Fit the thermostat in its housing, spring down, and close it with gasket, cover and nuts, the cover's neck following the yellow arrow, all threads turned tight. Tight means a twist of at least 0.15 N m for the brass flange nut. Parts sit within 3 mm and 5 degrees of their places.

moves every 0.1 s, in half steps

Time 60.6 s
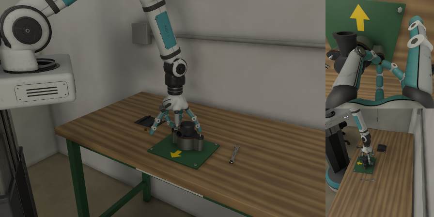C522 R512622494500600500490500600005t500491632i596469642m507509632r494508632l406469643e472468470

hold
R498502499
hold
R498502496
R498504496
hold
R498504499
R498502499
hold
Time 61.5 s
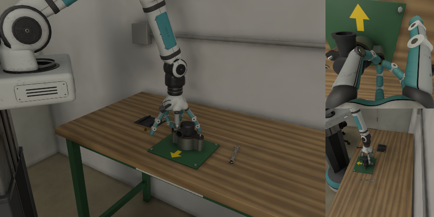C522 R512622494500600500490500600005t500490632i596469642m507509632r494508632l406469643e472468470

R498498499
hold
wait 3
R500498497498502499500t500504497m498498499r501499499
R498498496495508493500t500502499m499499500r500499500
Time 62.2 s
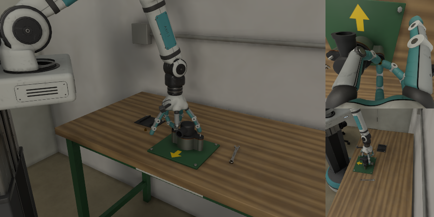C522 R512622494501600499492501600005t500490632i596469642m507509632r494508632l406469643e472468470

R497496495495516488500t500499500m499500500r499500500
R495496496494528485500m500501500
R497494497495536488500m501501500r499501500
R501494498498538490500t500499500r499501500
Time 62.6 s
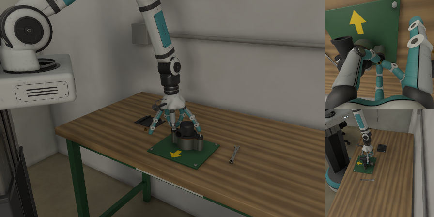C522 R512622494510599494513505599008t500488633i596469642m508510632r493509632l404471642e469467473

R507494501499536492500t500499499m502502500r499502500
R512494505501524496500t500495498i502499499m503504500r497505500l500498500
R515494510501510498500t500495497i509497494m502504500l493496495
R501496514t500497497i511497492l487495491
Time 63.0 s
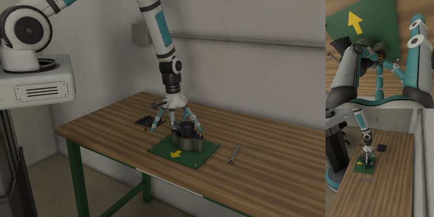C522 R515621495511599492527504596019t500481633i601467639m510513632r490513632l401468640e469468474

R483500514l488496491
R471502507i508497493l491497493
R466504497t500505497i507498494l494498495
R473502485t500506497
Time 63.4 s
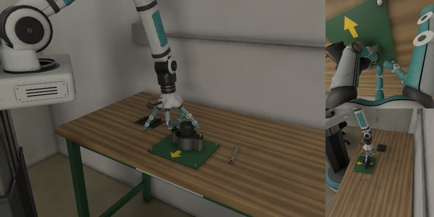C522 R510622496511599492527504596020t500480632i609464632m510514632r490514632l390464631e468467476

R483498473t500503499i503499497
R497496466t500501501l499500500
R510496466t500500502
R521496475i501500499r498498500
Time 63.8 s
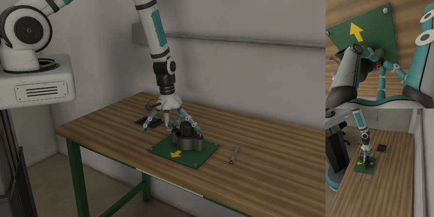C522 R509621491512599493526504596021t500483632i612464629m510514632r497521632l387464629e468466473

R528496485r496495500
R531496497r493493500
R526498509r496494499
R516502521r498498500
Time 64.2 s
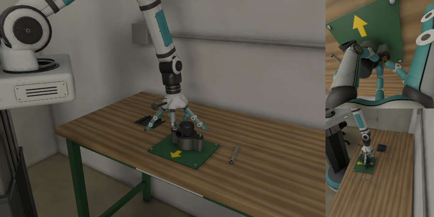C522 R515621492511599492527504596021t500483633i613464629m514516634r490515632l388464630e470467472

R504502527m495498498r499499500
R487502525m498499499
R475502518m500499500
R468502507m501500500
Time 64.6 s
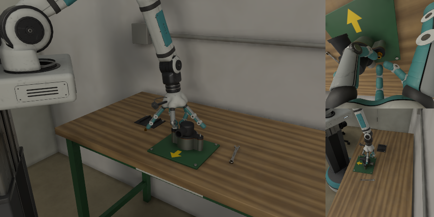C522 R515621496512599493526504596021t500478635i613464629m510514632r489514632l388464630e469468475

R457506495
R463504488t500505498
R482500477l499499499
R499500467t500501500l499498499
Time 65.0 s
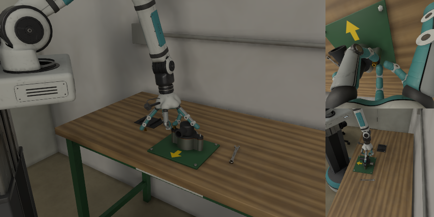C522 R508622494512599492526505596018t500483632i613464629m510514632r489514632l386464628e467466475

R510498466t500499500
R522496474r499499500l501500500
R528496485r497497500
R531496497r493493500l499500499
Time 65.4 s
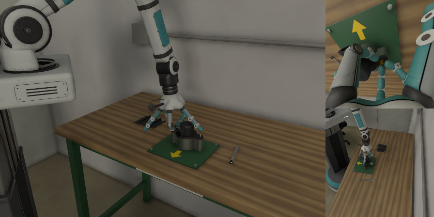C522 R512621491511599492526504596022t500482632i613464629m515515633r492517633l390464632e469466472

R526498509l498499498
R517500520m495498499r498497500l498499498
R504502527m495498499r499499500l497499497
R487502525m498499500
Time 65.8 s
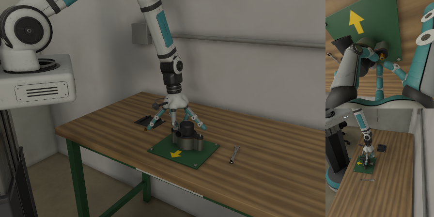C522 R515622495511599492527504596019t500482632i613464629m510514632r490514632l389464631e470468474

R475502518
R466502506
R457506495t500505498m501500500
R468504489t500505499
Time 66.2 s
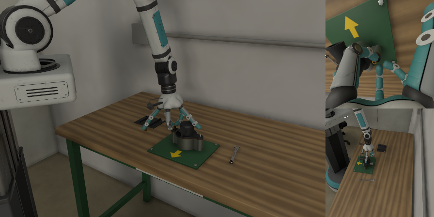C522 R510622496512599492526504596019t500482632i613464629m510514632r490514632l386463628e468467475

R482500475l499499499
R497498466t500500501l499499499
R510498466t500499500
R521496475t500499500l501500501
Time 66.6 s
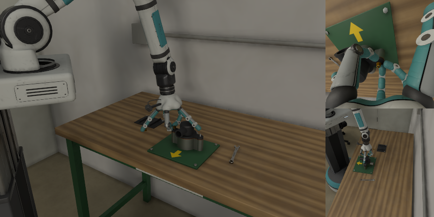C522 R509622491512599492526504596020t500483633i613464629m511514632r497520632l385463627e468466473

R527496483
R532496496r491492501
R528498507r494493500
R519502521m495499499r499498500
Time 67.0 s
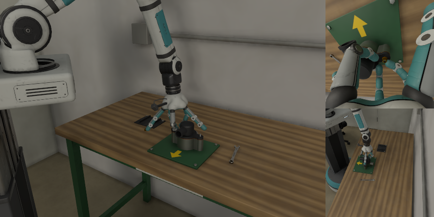C522 R515621492511599492527504596021t500482633i613464629m515515633r489513633l387463629e470467472

R504502527m494499499r501501500
R487502525
R475502518m499500500
R466502506
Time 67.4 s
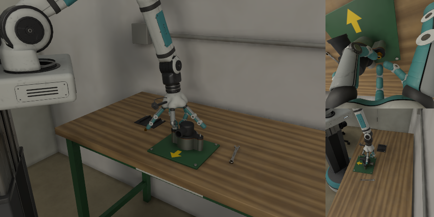C522 R515621496512599493527504596021t500479634i613464629m510514632r490514633l387463629e469468475

R457506495t500504498
R468504489t500505499
R484500476l501500501
R497498466t500501500
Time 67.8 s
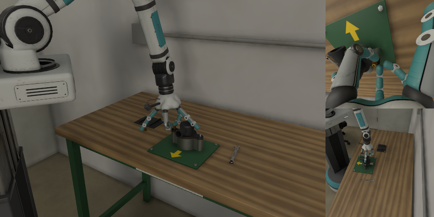C522 R508622494512599492526505596018t500484632i613464629m510514632r490515633l385463627e467467475

R510496466t500499500
R522496474
R530496483r494494499
R532496496r490490499
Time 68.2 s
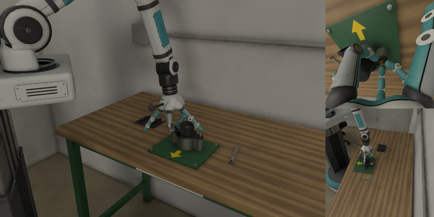C522 R512621491512599492526504596023t500483632i613464629m513516634r494520633l387463629e469466472

R525498508r494492498
R506500515m494498498r499498500
R484502513m493498497r501501500
R479500506m496499498
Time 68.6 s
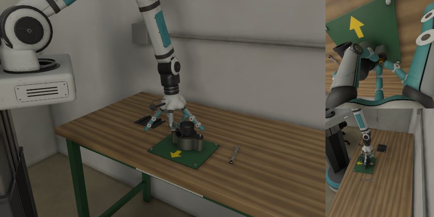C522 R512622493511599492527505596019t500482632i613464629m510514632r489513632l387463629e469467473

Rm499500500
hold
hold
R513496506
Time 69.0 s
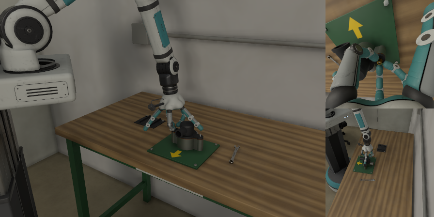C522 R512622493511599492527504596019t500482632i613464629m510514632r490514632l387463629e469467474

R523496514
R509498518
R486502514
R471502507t500503499
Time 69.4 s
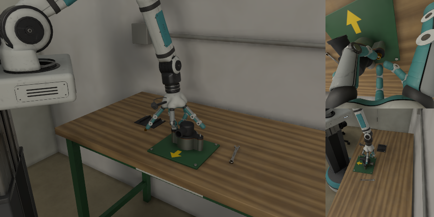C522 R514621496511599492527504596022t500478634i613464629m510514632r490514632l387463629e469468475

R461506496
R469504487t500506497
R484500476l499500499
R497498466500500500500t500501500l499499499
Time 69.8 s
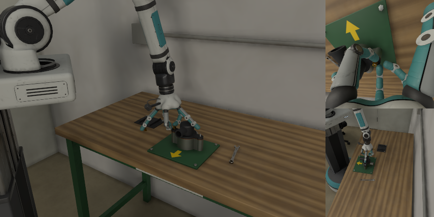C522 R508622494512599492526505596018t500484632i613464629m510514632r490514632l385463628e467467475

R510496466t500499501
R519496474r498498500l501500501
R527496483r497495500
R531496497r493492500
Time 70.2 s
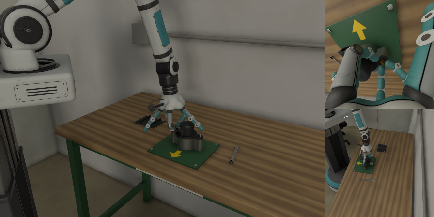C522 R512621491512599492526505597022t500483633i613464629m515515634r492517633l386463628e469466472

R526498509r495493499
R519502521m494498498r498498500
R504502527m494498498
R487502525m498499499
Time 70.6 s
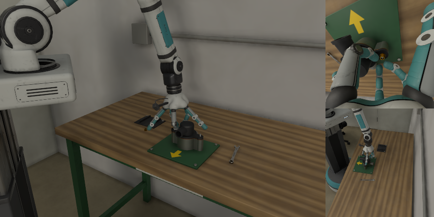C522 R515622495511599492527505596018t500483633i613464629m509514632r489513632l387463629e470468474

R475502518m500500501r501501500
R466502506m501500500
R459506497t500504498m501500500
R466504487t500505498
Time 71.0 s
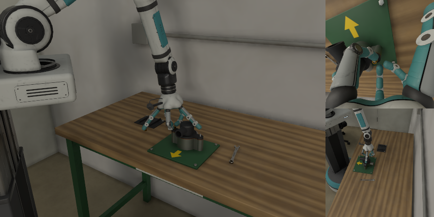C522 R510622496512599492526505596019t500482633i613464629m510514632r490514632l386463628e468468476

R484500476l501500501
R497498466t500501500l502500502
R510496466t500499500
R522496474
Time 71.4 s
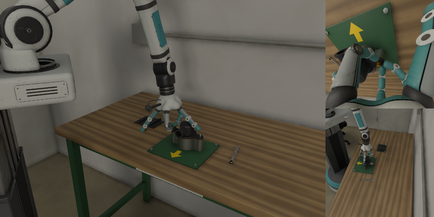C522 R509622491512599492526504597021t500483632i613464629m510514632r497521632l387463629e468466473

R528496485
R531496497r491491500
R526498509r495493499
R519502521m494498499r499498500
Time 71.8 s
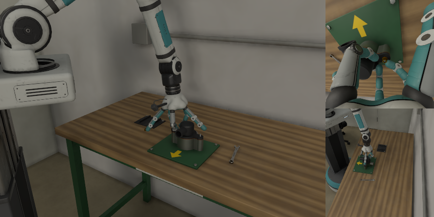C522 R515621491512599492526504596022t500482632i613464629m515515633r489513632l387463629e470467472

R505502528m494498499r501500500
R487502525r501501500
R475502518m499500500r501501500
R469502506m501501500
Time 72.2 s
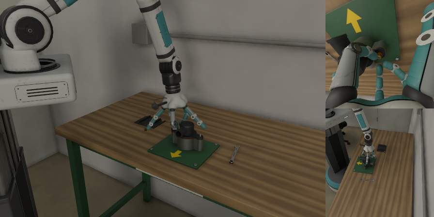C522 R514622496512599492526504596021t500478634i613464629m509514632r490514633l387463629e469468475

R457506495t500504499
R466504487t500505499
R484500476l499500499
R497498466t500501500
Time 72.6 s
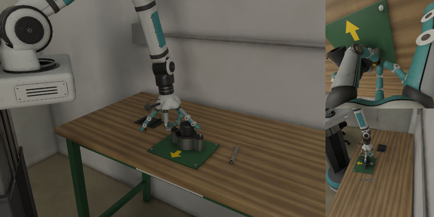C522 R508622494512599492526505596018t500483632i613464629m510515632r490514633l384463626e468467475

R510496466t500499500l501499501
R521496475l502500502
R528496485
R532496496r491492500
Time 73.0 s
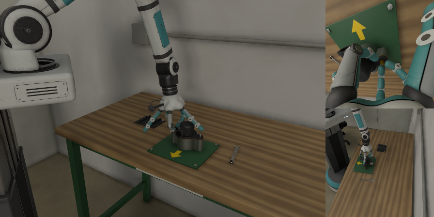C522 R512622491512599492526504596023t500482632i613464629m513516634r493518633l387463629e469467472

R528498507m497498499r495494499
R516500521m494496498r499498500
R503500528m495496498r501500500
R485502524m498499499
